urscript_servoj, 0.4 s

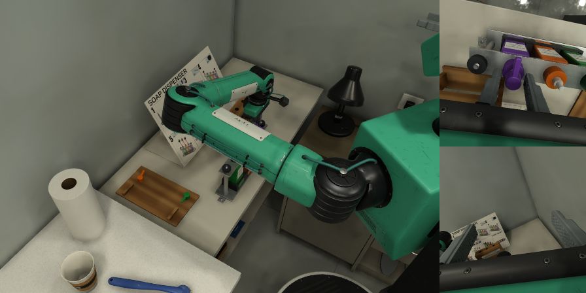R joints 58 110 -55 134 -25 0 -42, 499 -388 531, 89 46 -7, 43 -87 -22, 110. L joints 94 34 -110 99 -90 71 -80, 584 150 185, 0 -1 -100, -59 81 -1, 34. Torso joints 795. Base. Camera -261 656 1136, 62 -27 -74, -39 -92 1
servoj([1.0155, 1.9203, -0.9585, 2.3414, -0.4297, 0.0048, -0.7352]) # right
rq_move(0) # right
servoj([1.6400, 0.5996, -1.9246, 1.7336, -1.5635, 1.2431, -1.3931]) # left
rq_move(176) # left
set_torso([0.795])
set_base([0.000, 0.000, 0.0000])

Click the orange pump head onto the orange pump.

servoj([1.0164, 1.9207, -0.9594, 2.3425, -0.4298, 0.0041, -0.7353]) # right
servoj([1.6698, 0.6221, -1.9091, 1.7557, -1.5463, 1.2672, -1.3900]) # left
set_base([0.000, 0.000, 0.0001])
